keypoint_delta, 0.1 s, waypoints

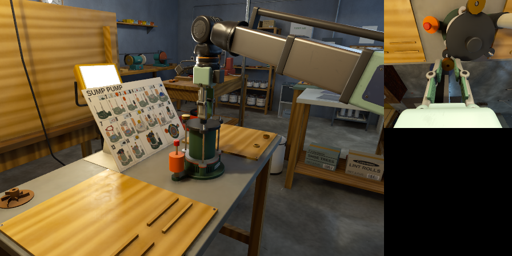R 44 194 716, 0 100 0, 51 0 86, 26. Base. Camera 406, 1 32 95, 100 -2 0

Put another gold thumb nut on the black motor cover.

R497505498512499522485499478 B501500500
